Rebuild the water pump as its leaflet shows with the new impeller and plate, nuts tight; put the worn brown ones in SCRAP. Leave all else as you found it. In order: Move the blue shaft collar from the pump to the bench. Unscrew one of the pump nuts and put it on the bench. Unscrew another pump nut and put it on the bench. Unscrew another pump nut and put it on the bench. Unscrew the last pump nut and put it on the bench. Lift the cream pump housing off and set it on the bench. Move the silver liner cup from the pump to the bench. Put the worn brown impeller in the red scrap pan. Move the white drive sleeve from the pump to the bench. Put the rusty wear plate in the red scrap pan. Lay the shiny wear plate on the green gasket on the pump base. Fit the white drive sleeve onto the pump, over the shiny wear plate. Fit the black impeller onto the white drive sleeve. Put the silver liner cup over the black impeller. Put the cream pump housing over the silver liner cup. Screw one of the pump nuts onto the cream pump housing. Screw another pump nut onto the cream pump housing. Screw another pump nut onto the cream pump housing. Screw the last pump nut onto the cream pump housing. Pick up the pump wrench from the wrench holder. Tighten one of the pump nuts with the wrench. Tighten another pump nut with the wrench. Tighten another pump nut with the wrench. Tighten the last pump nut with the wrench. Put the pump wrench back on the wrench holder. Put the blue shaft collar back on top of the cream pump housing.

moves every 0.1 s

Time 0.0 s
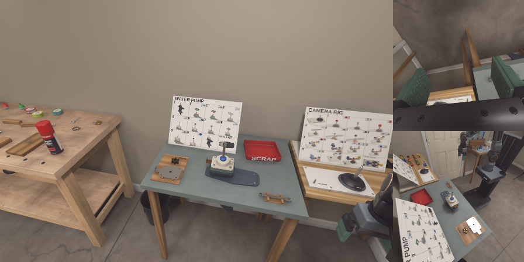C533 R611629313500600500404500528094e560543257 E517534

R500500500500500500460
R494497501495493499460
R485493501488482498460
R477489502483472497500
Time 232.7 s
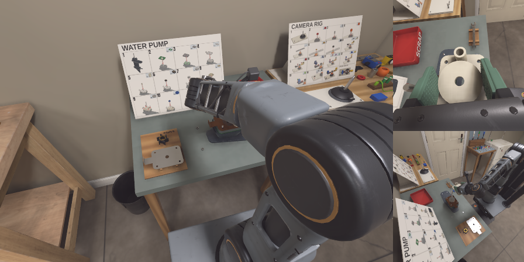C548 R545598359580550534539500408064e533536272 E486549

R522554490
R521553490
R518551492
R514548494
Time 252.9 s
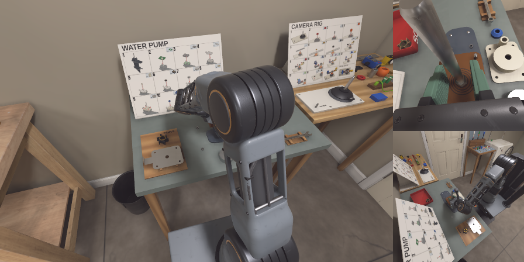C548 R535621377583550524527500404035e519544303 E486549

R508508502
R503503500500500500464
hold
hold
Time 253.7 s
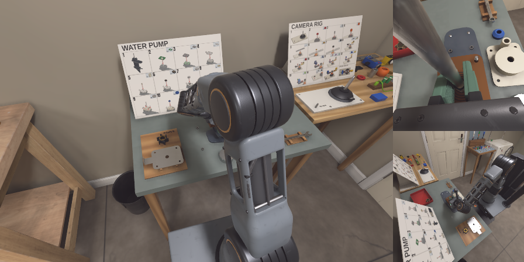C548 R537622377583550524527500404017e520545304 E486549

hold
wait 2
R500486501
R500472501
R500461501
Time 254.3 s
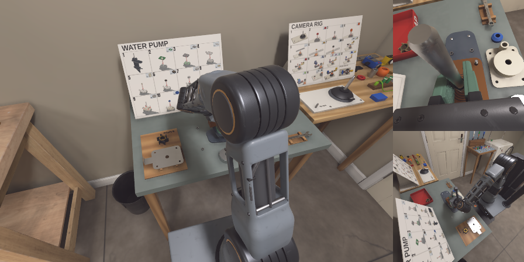C548 R537616377583550524528500404016e521543301 E486549

R500459501
R499456501
R499455501
R499456501
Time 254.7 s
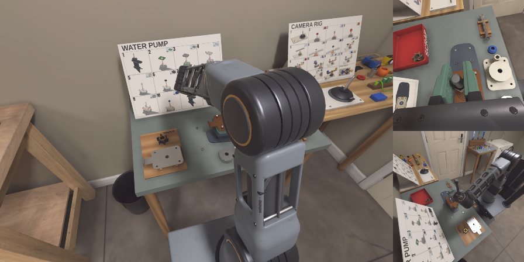C548 R537599377583551523527500404016e524540294 E486549

R499457501
R498466498
R495477494
R491495484
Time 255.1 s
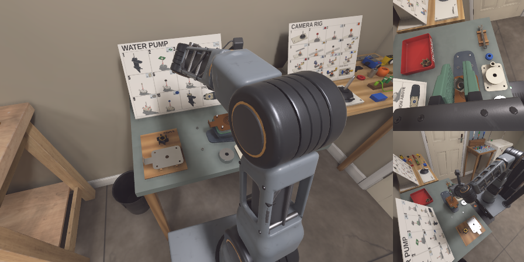C548 R536585376583550524527500404016e526538289 E486549

R488511476
R485529471
R484542470
R483550469499501500500
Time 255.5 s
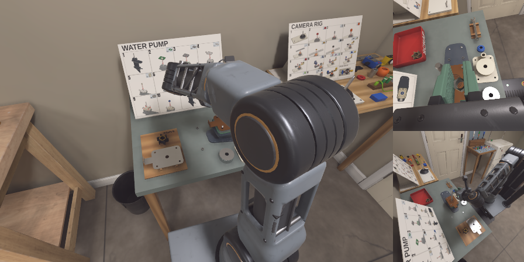C548 R530595365583550524528500404016e525537285 E486549

R483552468
R483552467
R484552468500501501500
R486552472
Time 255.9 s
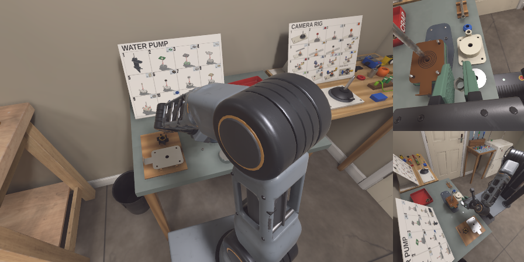C548 R523617351584550523527500404016e520539288 E486549

R489551478
R493545486499501500500
R497537493
R499525498
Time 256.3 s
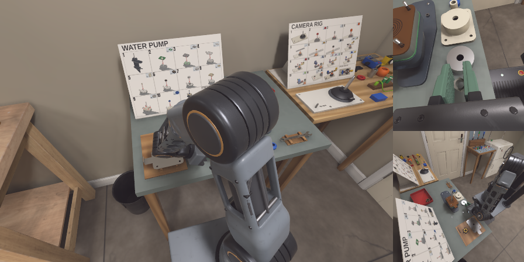C548 R519636345584549522526500403016e511544296 E486549

R500515500
R500509500
R500508500
R500505500
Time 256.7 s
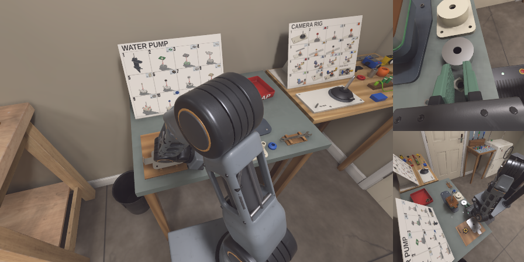C548 R519641345584550522526500403016e508546299 E486549

hold
hold
R500501500500500501519
hold
hold
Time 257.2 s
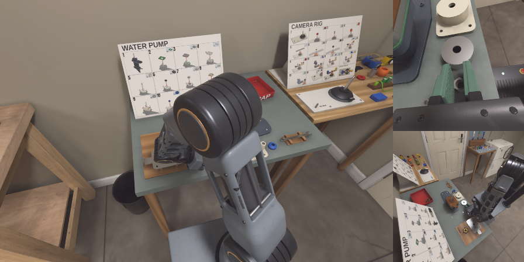C548 R519641345584550522526500403021e508546299 E486549

hold
hold
hold
hold
hold
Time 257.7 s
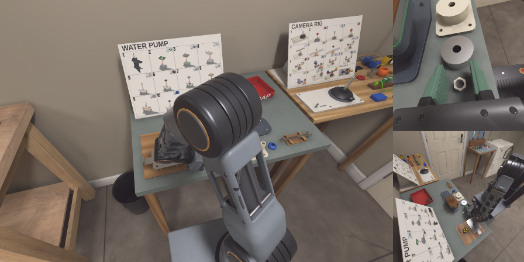C548 R519641345583550522526500403035e508546299 E486549

R494490500500502502500
R489481500501505504486
R488477502502511511500
R491479506502518518500
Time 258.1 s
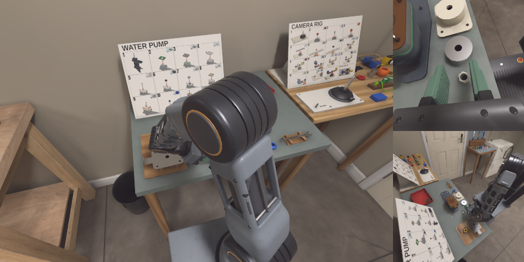C548 R515634345579559514515504401029e512543295 E486549

R495483510502523523500
R497487512503526525500
R498488514504527526500
R499487515506527526500
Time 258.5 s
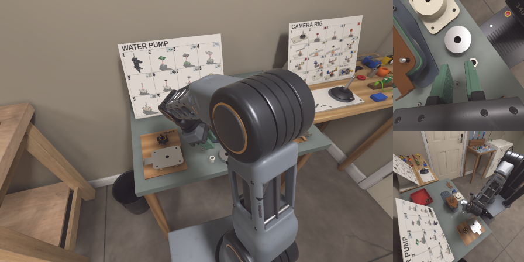C548 R514628350554584492475507403021e520540293 E486549

R498486516508527525500
R498486516511527524500
R498486517514526523500
R499485518516526521500
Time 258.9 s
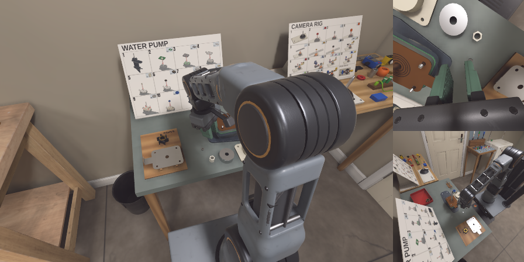C548 R513622357518598494438507422021e527538288 E486549

R499485519518526520500
R499485520519527519500
R500485520520527518500
R500486520520526516500
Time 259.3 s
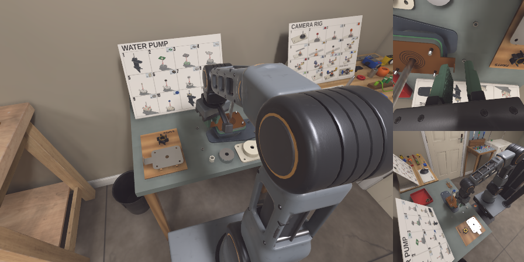C548 R513616365494598520412504453021e531536280 E486549

R501489519518523513500
R502493516515518509500
R501497510509510505500
hold
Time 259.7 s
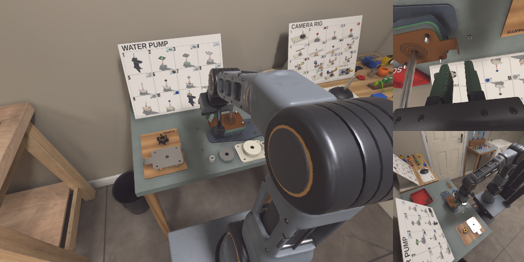C548 R513614371489591539403499474021e533536275 E486549

R500500500501501500500
hold
hold
R499510499
